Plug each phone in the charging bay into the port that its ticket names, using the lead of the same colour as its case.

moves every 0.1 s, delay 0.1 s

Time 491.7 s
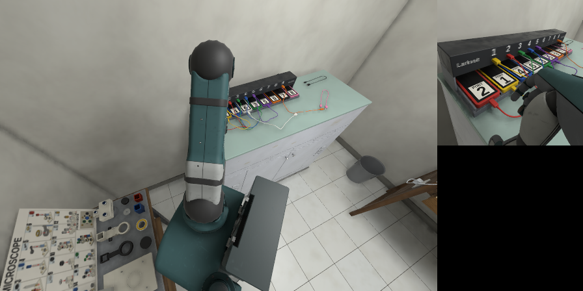C555 R491673404461586533562498579043t515508618i515587619m506543574e494546336 E434555

R441495473498484498500
R440494475498483498500
R439494477498482498500
R437494478498482498500
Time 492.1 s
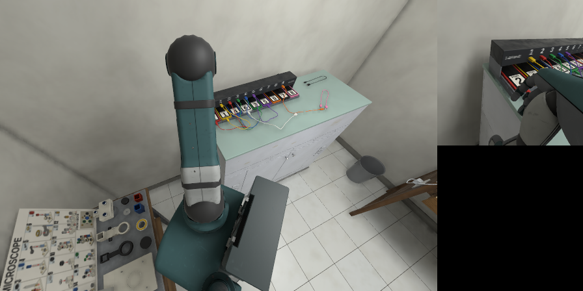C555 R468670393457588521541498591043t515508618i515587619m506543574e484542330 E434555

R437494479499481498500
R438494478499481498500
R439495473499481498500
R441495469499482499500
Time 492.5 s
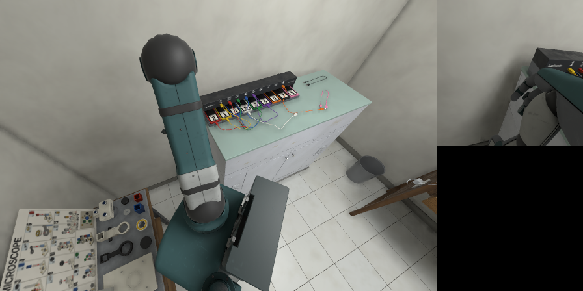C555 R444668383457590508516499599043t515508618i515587619m506543574e475539324 E434555

R443494466499482499500
R445494464499481498500
R446494461499481498500
R447494459500481498500
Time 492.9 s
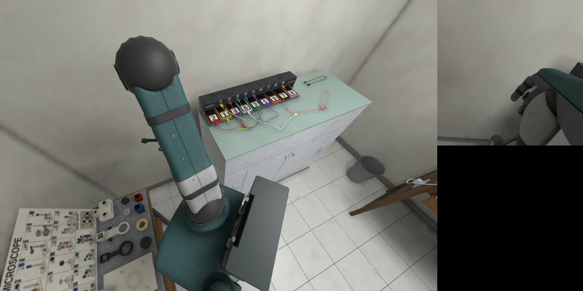C555 R422666369459591496490500599043t515508618i515587619m506543574e469537316 E434555

R449494457500481498500
R452494456500481498500
R461495463500484499500
R471496472500489499500
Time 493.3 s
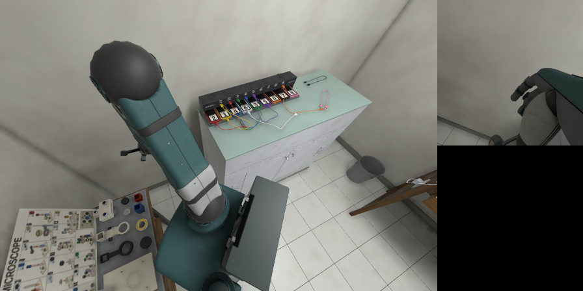C555 R405664353464593487465500594043t515508618i515587619m506543574e464536309 E434555

R483498483499494500500
R492499492
hold
hold
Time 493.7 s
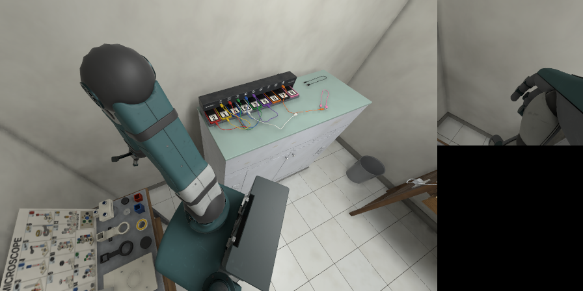C555 R401663348465592485460500592043t515508618i515587619m506543574e463536307 E434555

hold
hold
R499500500
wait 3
B500500499
B500500496
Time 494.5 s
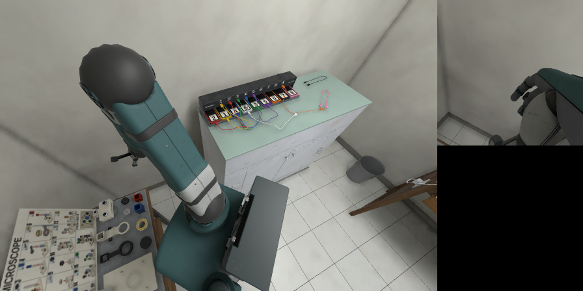C555 R400663348465592484460500592043t515508618i515587619m506543574e463536307 E434555

B500500491
B499500485
B499500480
B499500475
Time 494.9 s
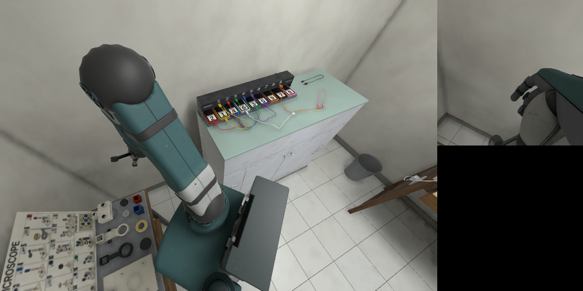C555 R400663348465592484460500592043t515508618i515587619m506543574e463536307 E434555

B499500470
B499500466
B499500462
R501500501 B499500457
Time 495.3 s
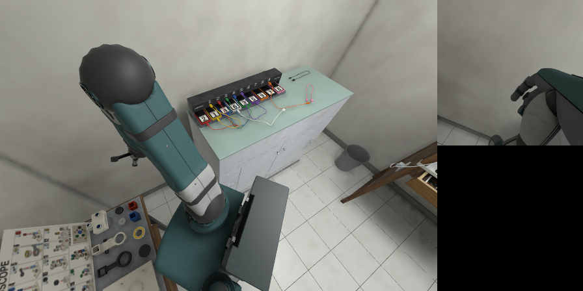C555 R400663348465592484460500592043t515508618i515587619m506543574e463536308 E434555

B499500452
B498500448
B498500445
B498500441
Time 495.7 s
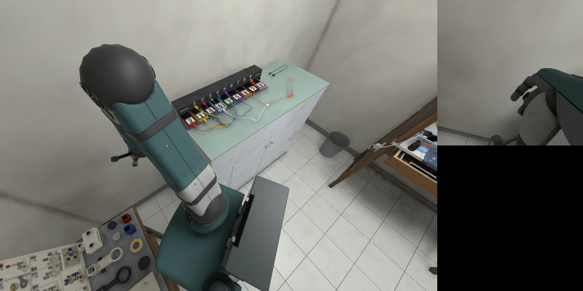C555 R401663348465592485460500592043t515508618i515587619m506543574e464536308 E434555

B498500437
B498500433
B498500429
B498500427
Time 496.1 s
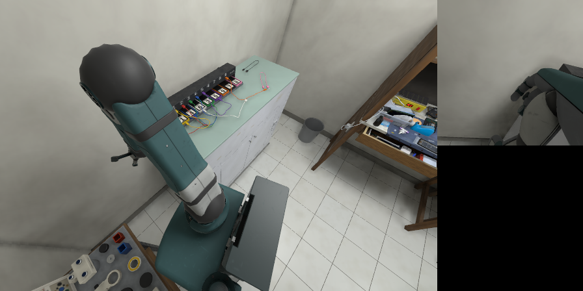C555 R400663348465592485460500592043t515508618i515587619m506543574e464536308 E434555

B497500425
B497500422
R501500501 B497500419
B498500417
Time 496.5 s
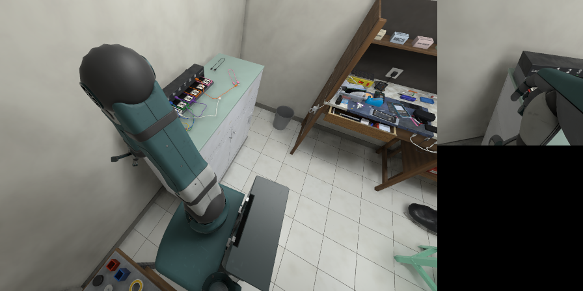C555 R400663348465592485460500592043t515508618i515587619m506543574e464536309 E434555

B498500416
B497500414
B497500412
B497500412
